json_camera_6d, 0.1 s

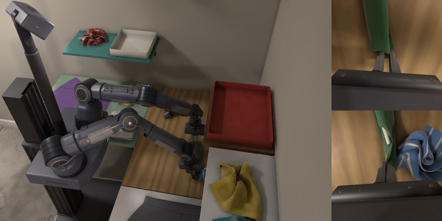R 141 323 1615, 19 60 78, 96 4 -27, 2. L 169 178 1800, 4 77 64, -98 -11 19, 11. Base. Camera 2154, -2 -71 -70
{"right": {"position": [0.141, 0.323, 1.615], "rotation": [0.191, -0.800, 0.568, 0.962, 0.038, -0.270], "gripper": 0.002}, "left": {"position": [0.169, 0.178, 1.800], "rotation": [-0.215, 0.634, -0.743, -0.976, -0.109, 0.189], "gripper": 0.011}, "base": [0.000, 0.000, 0.000]}

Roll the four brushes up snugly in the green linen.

{"right": {"position": [0.139, 0.327, 1.611], "rotation": [0.191, -0.799, 0.570, 0.962, 0.038, -0.270], "gripper": 0.003}, "left": {"position": [0.167, 0.176, 1.801], "rotation": [-0.223, 0.635, -0.739, -0.974, -0.113, 0.196], "gripper": 0.001}, "base": [0.000, 0.000, 0.000]}
